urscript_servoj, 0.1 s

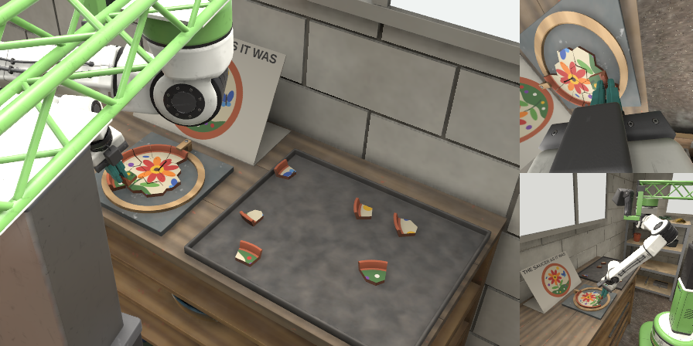R joints -106 94 138 103 -96 -28 125, 541 318 943, 27 -11 -96, -88 36 -30, 7. Torso joints 593. Base. Camera -504 -438 1970, 72 27 -63, 36 -93 1
servoj([-1.8582, 1.6398, 2.4040, 1.8027, -1.6717, -0.4825, 2.1901])
rq_move(236)
set_torso([0.593])
set_base([0.000, 0.000, 0.0000])

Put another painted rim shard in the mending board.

servoj([-1.9570, 1.5364, 2.3348, 1.7224, -1.7065, -0.6026, 2.4614])
rq_move(255)
set_torso([0.594])
set_base([0.000, 0.000, -0.0001])
